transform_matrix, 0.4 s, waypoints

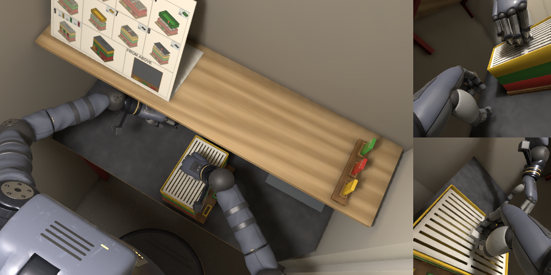R 435 11 885, 18 2 -98, 4 100 2, 9, tips 15 33 124, 21 57 125, 4 58 124, -12 63 121, -27 62 110. L 536 179 882, 14 -31 -94, -40 85 -34, 37, tips 15 -21 124, 21 -73 125, 4 -73 125, -13 -73 122, -28 -75 109. Base. Camera 160 -166 2115, 31 16 -94, 51 -86 3
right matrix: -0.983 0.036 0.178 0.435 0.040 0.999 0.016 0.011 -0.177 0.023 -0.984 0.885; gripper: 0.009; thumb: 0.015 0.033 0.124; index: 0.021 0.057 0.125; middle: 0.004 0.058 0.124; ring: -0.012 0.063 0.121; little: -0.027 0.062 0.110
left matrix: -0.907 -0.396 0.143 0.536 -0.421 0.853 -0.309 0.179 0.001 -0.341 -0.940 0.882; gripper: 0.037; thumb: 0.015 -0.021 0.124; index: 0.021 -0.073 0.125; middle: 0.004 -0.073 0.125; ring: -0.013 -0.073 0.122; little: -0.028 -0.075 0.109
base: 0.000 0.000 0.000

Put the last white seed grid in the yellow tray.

right matrix: -0.983 0.036 0.178 0.434 0.040 0.999 0.016 0.011 -0.177 0.023 -0.984 0.877; gripper: 0.000; thumb: 0.016 0.046 0.120; index: 0.021 0.047 0.122; middle: 0.004 0.055 0.123; little: -0.027 0.063 0.109
